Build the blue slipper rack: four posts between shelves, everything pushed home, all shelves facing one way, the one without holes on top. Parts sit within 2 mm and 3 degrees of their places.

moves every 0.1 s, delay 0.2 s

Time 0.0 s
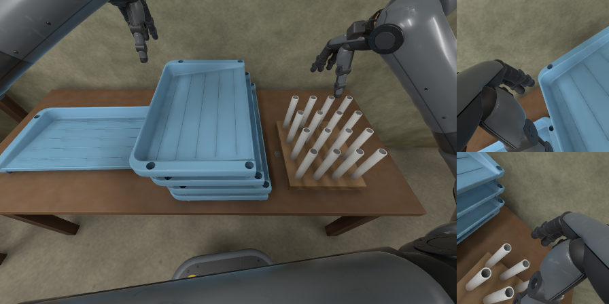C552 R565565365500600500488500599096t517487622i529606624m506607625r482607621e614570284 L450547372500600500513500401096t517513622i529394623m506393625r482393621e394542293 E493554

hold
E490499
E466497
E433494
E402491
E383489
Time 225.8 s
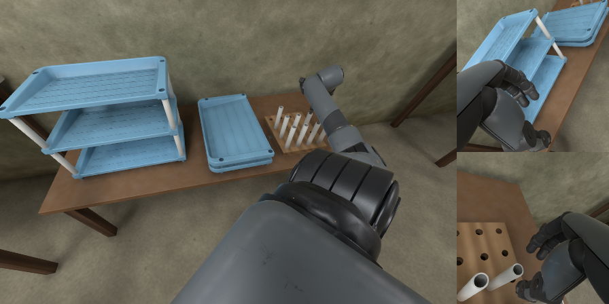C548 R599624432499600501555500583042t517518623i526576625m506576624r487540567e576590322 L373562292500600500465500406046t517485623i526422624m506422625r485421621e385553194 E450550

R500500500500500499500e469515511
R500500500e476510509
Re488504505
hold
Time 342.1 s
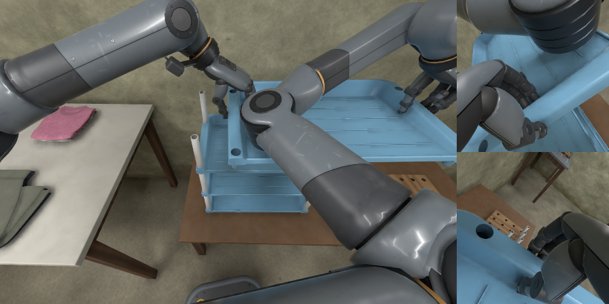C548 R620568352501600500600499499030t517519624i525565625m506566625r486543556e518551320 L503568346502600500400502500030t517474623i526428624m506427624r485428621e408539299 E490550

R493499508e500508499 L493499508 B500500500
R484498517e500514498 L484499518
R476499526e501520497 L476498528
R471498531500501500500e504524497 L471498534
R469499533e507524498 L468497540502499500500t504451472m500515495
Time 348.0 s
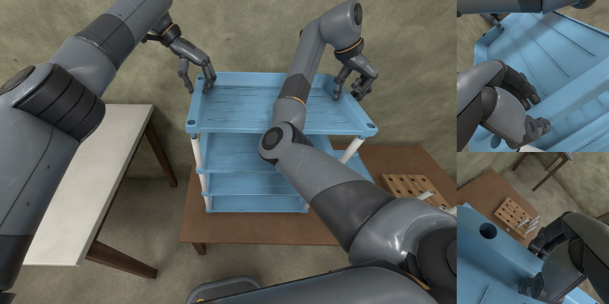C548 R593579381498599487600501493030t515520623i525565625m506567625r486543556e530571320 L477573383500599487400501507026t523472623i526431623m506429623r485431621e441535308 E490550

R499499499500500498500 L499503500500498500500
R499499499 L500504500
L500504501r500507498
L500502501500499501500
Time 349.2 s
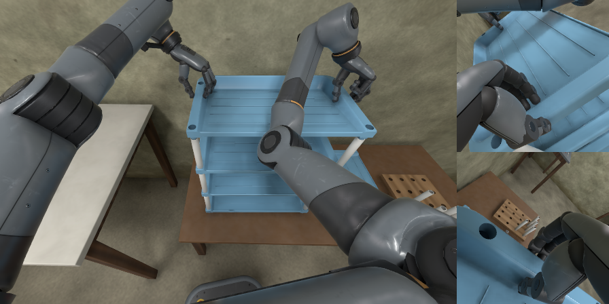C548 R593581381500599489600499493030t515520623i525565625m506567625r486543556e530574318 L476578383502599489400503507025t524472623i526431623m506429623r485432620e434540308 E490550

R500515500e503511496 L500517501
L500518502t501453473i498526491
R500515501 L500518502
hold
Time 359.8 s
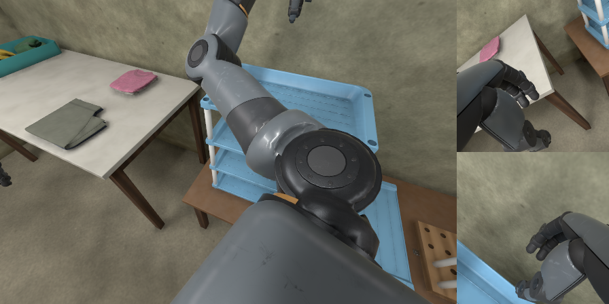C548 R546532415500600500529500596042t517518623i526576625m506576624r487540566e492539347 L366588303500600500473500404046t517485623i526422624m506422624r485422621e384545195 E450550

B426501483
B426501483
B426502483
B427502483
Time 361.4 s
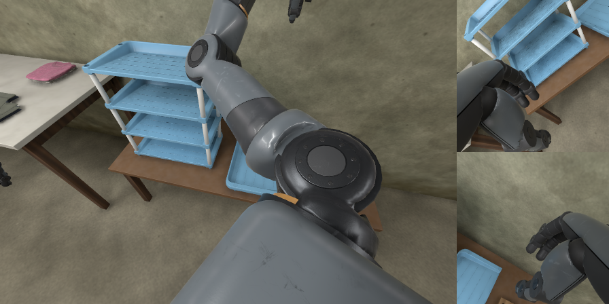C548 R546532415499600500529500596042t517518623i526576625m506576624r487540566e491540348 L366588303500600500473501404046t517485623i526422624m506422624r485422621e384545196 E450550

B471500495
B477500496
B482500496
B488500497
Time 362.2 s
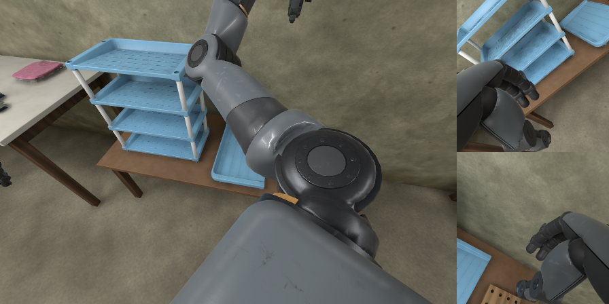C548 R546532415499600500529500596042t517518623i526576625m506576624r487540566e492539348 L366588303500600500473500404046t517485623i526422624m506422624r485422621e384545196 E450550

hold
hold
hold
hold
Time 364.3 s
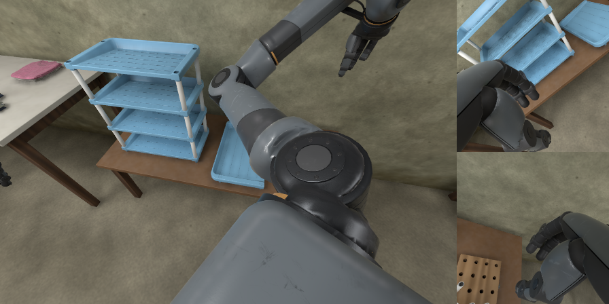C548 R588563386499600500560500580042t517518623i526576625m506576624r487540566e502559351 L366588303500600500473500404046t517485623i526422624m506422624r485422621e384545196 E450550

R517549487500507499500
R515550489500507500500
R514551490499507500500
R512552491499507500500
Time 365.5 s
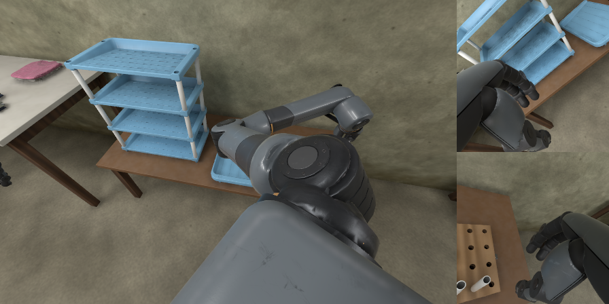C548 R604630374499600500581501559042t517518623i526576625m506576624r487540566e501586339 L366588303500600500473500404046t517485623i526422624m506422624r485422621e384545196 E450550

R503553497500504500500
R502553498500503500500
R501547499500502500500
R500537499e506509494
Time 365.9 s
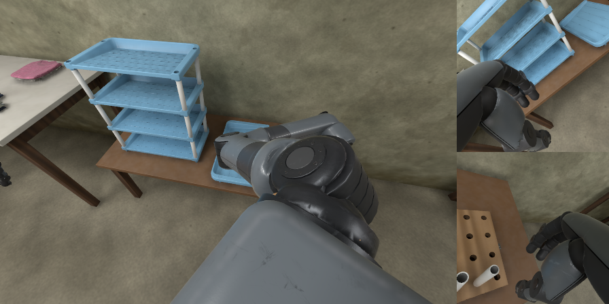C548 R605653373499600500584501554042t517518623i526576625m506576624r487540566e504594334 L366588303500600500473500404046t517485623i526422624m506422624r485422621e384545196 E450550

R500520500
R500506500
hold
hold
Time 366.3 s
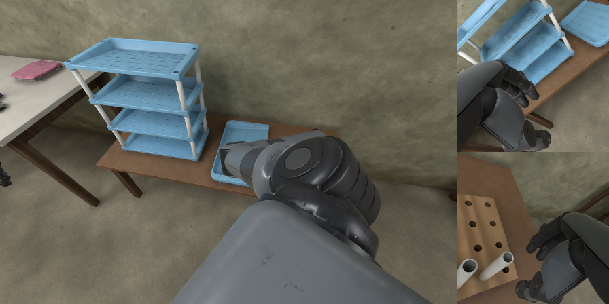C548 R606667373499600500585501553042t517518623i526576625m506576624r487540566e506596332 L366588303500600500473500404046t517485623i526422624m506422624r485422621e384545195 E450550

R499506509500500499500
R499513517
R500519518501500499500
R500523515e511508495
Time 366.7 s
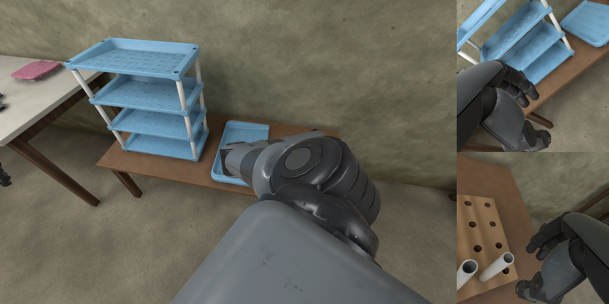C548 R605668374500600500585501553042t517518623i526576625m506576624r487540566e506597332 L366588303500600500473500404046t517485623i526422624m506422624r485422621e384545196 E450550

R499526509e511514489
R500527502t500503500i500497500m500498500e511514489
R500526500t500508500i499491500m500492500e511514488
R500523500t500512500i499487500m500488500e510513487
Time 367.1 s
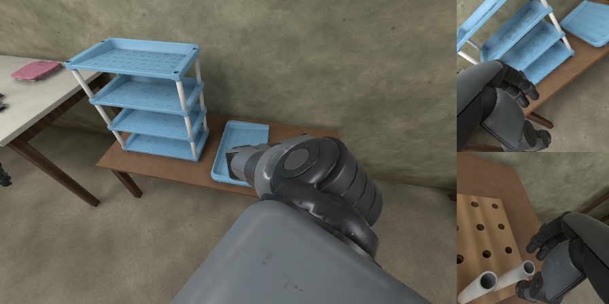C548 R605679380500600500585500553041t517518623i526576625m506576624r487540566e512601329 L366588303500600500473500404046t517485623i526422624m506422624r485422621e384545195 E450550

R500515499t500511500i499488500m500488500e506509491
Rt500508500i499493500m500495500
Rt500502500m500496500
Rt501507497i500494498m500496498
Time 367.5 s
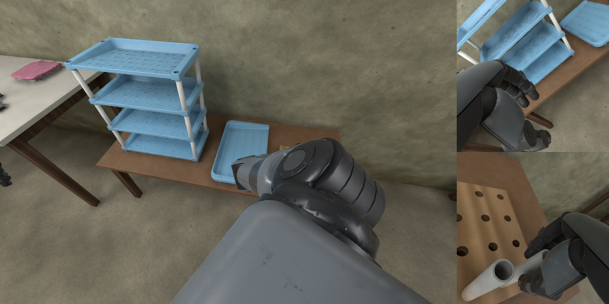C548 R605687380500600500585500552019t517528624i525564625m506564625r487540566e515605326 L366588303500600500473500404046t517485623i526422624m506422624r485422621e384545195 E450550

Rt503525490i499485494m500487494r500501498
Rt505537482i498480491m500483491r500500497
Rt504534484i499482492r500500497
Ri498481493r500500497
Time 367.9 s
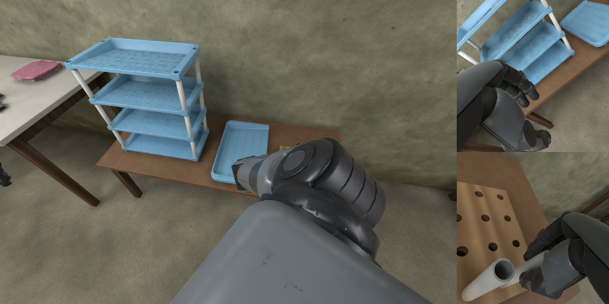C548 R605687380500600501585499553013t517531623i525560624m506561624r487541565e515605326 L366588303500600500473500404046t517485623i526422624m506422624r485422621e384545196 E450550

Rt504532486i499482493m500484493r500500497
R500498500t504529488i499483494m500485494r500500497
R500488500t503525490i499485494m500487494r500500497
R500477500t504528488i499484493m500486493
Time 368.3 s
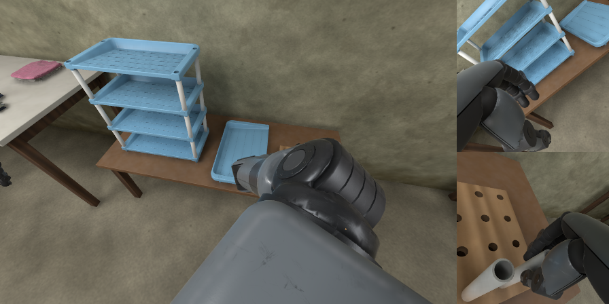C548 R605687380501600501585499553012t517532623i525561625m506561624r487540561e515605326 L366588303500600500473500404046t517485623i526422624m506422624r485422621e384545196 E450550

R499465500t507542477i498476489m500478488r500501498
R499456500t508546472i498473487m500476486
R500448500t508548470i498471486m500474485r500501498
R500445500499500500500r500501499e487484512
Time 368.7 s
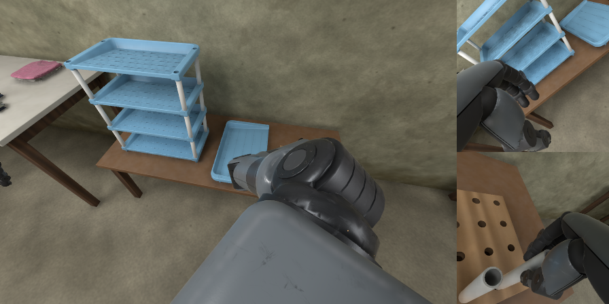C548 R605675380501600501585499553012t517532623i525560624m506561624r487541558e509602327 L366588303500600500473500404046t517485623i526422624m506422624r485422621e384545196 E450550

R500444500t509547471r500501499e489482514
R500444500e491483514
R500444500500499500500e494484513
R500444501500497500500e497483514
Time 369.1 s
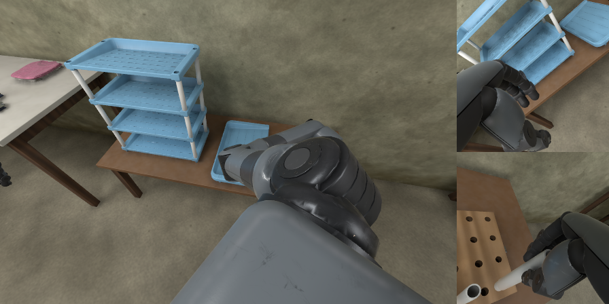C548 R605652380501600500585499553011t515532622i525559625m506561624r487542557e504596332 L366588303500600500473500404046t517485623i526422624m506422624r485422621e384545196 E450550

R500444501500495500500
R500444502500494500500
R500444503499493501500
R499444503499493501500
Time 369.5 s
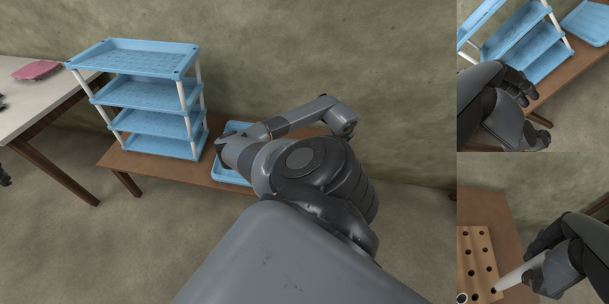C548 R605627381501600501582499557011t515532622i525559625m506561624r486542557e503588338 L366588303500600500473500404046t517485623i526422624m506422624r485422621e384545196 E450550

R497444504500493500500
R496445506500494500500
R495445507500495500500
R493445508500495500500
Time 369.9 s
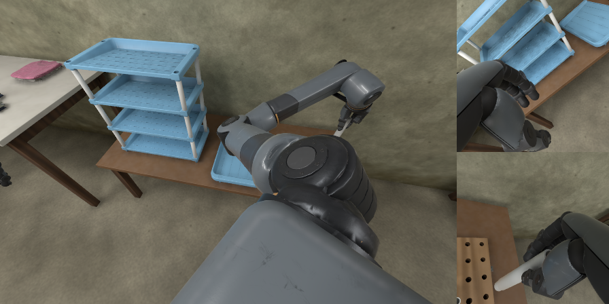C548 R604603382501600500576499565011t515532622i525559625m506561624r486542557e507580345 L366588303500600500473500404046t517485623i526422624m506422624r485422621e384545196 E450550

R492446509500495500500
R491446510500495501500t511548470
R490447512500495501500
R488448515500495500500
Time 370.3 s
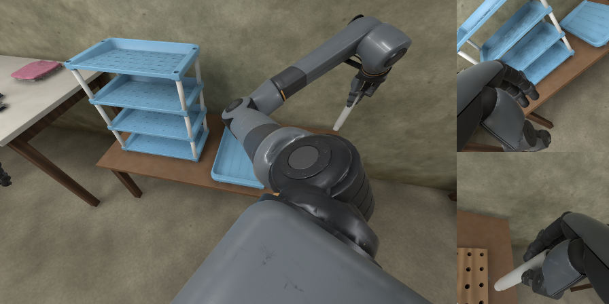C548 R601582385501600500571499570011t515532622i525559625m506561624r486542557e510573349 L366588303500600500473500404046t517485623i526422624m506422624r485422621e384545196 E450550

R486449518501494500500
R484451520501493500500
R480454523500493500500
R477458528500492500500
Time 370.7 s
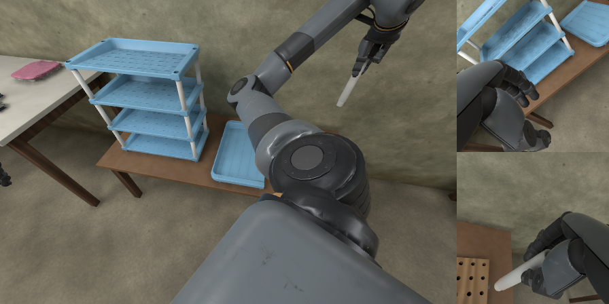C548 R595556393501600500564499576011t516532622i525559625m506561624r486542557e514558354 L366588303500600500473500404046t517485623i526422624m506422624r485422621e384545196 E450550

R473465533501492501500
R470473536501492501500
R471483534500492500500
R476490529500493500500
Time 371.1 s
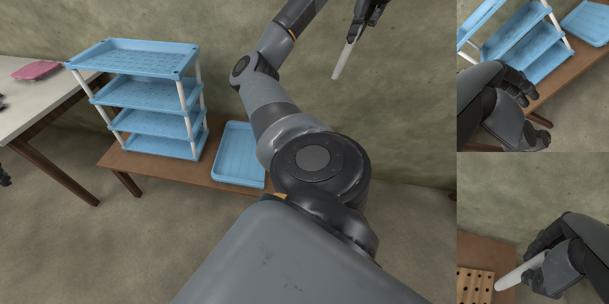C548 R586541403501600500556500583011t516532622i525559625m506561624r486542557e514549356 L366588303500600500473500404046t517485623i526422624m506422624r485422621e384545196 E450550

R486496517
hold
R501500500501500500500
hold
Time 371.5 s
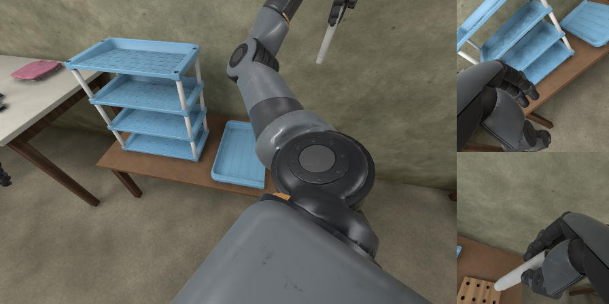C548 R576536415501600499549500587011t516532622i525559625m506561624r486542557e513544355 L366588303500600500473500404046t517485623i526422624m506422624r485422621e384545195 E450550

hold
Rt512548470m500473484 B503500501
B509500503
B516500506
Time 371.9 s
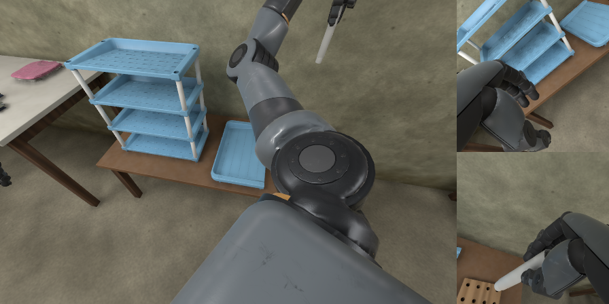C548 R576536415501600500549500587011t516532623i525559625m506561624r486542557e512544356 L366588303500600500473500404046t517485623i526422624m506422624r485422621e384545196 E450550

B523500509
B529500511
Rt506548470m500476485 B535500513
B540501515
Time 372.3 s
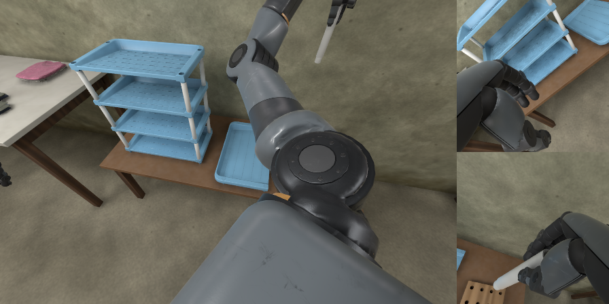C548 R576536415500600500549500587011t521532623i525560625m506559624r486542557e510544357 L366587303500600500473500404046t517485623i526422624m506422624r485422621e383545196 E450550

B546501517
B551501517
B555501517
B559501520
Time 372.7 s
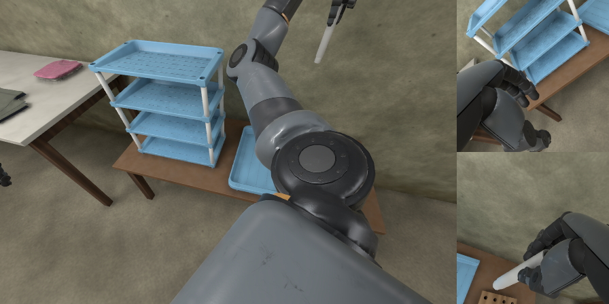C548 R576536415501600500549500587011t521532623i525560625m506559624r486542557e509544358 L365587303500600501473500404046t517485623i526422624m506422624r485422621e382545197 E450550

R498500501t505548470 B563501522
R498499500 L499500499 B566501523
B568502525
B569502525
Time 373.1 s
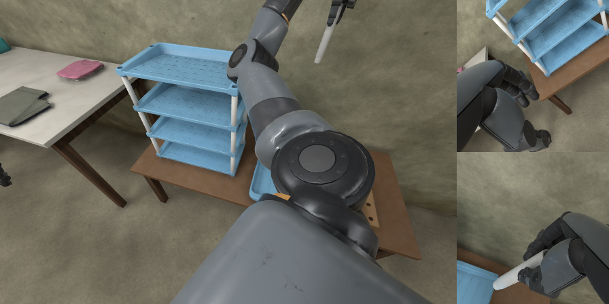C548 R576536415501600500549500587011t520532623i525560625m506559624r486542557e508544358 L366588303500600500473500404046t517485623i526422624m506422624r485422621e381545197 E450550

B570502524
Rt505548470 B571502523
B571502524
B570502524
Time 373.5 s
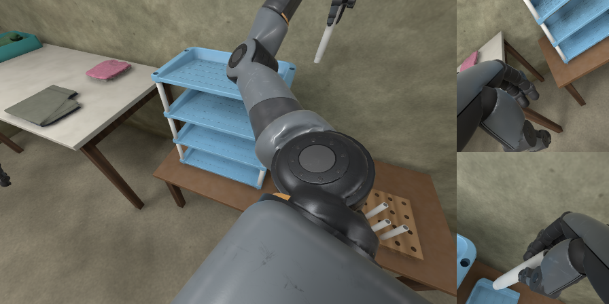C548 R576536415501600500549500587011t520532623i525560625m506559624r486542557e508544358 L366588303500600500473500404046t517485623i526422624m506422624r485422621e382545197 E450550

B569501523
B567501522
B564501522
R501500499 B561502523
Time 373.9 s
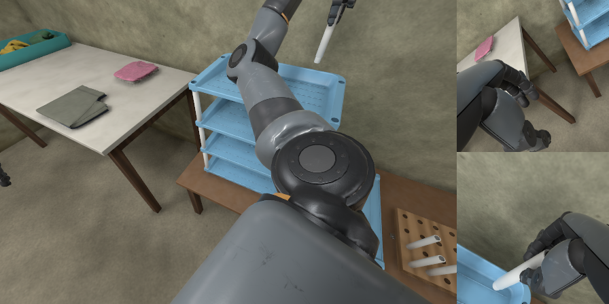C548 R576536415501600500549500587011t518532623i525560625m506560624r486542557e509544357 L366588302500600500473500404046t517485623i526422624m506422624r485422621e382545197 E450550

B557501521
Rt507547471 L500500499 B553501517
R502499498 B548501515
L502499500 B543501516
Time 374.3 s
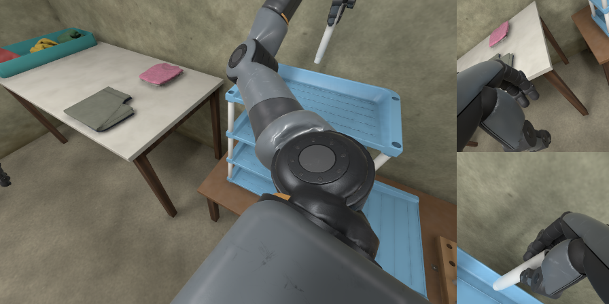C548 R576536415501600500549500587011t518532623i525560625m506560624r486542557e510544357 L366588302500600500473500404046t517485623i526422624m506422624r485422621e383545196 E450550

B538501513
B532501510
B526500508
B519500505
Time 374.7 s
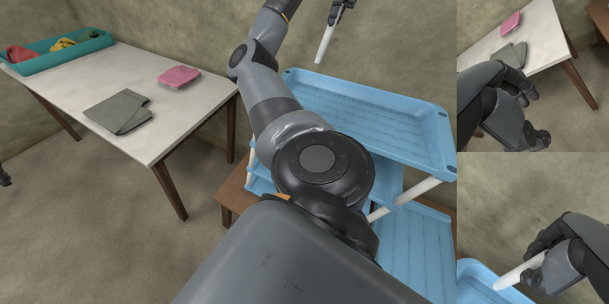C548 R576536415501600500549500587011t517532623i525560625m506560624r486542557e511544356 L366588303500600500473500404046t517485623i526422624m506422624r485422621e384545196 E450550

B512500504
B506500503
hold
hold
